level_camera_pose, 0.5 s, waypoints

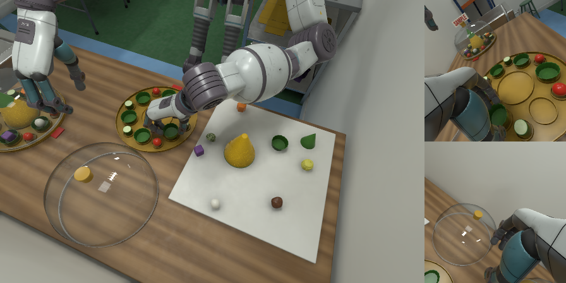R -315 388 341, 0 100 0, -27 0 -96, 48, tips 21 24 153, 34 92 155, 9 92 154. L -118 580 377, 0 100 0, 99 0 -11, 43, tips 21 -24 153, 33 -89 154, 8 -88 154. Base. Camera 624, 2 87 50, 100 -3 0
R421597335500600500473500404048t500500500i500500500m500500500 L471645344500600500599500489043t500500500i500500500m500500500 B500500500

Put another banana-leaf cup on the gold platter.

Ri500500499 L471647344500600500599500489029t501490498i499505499m500504498
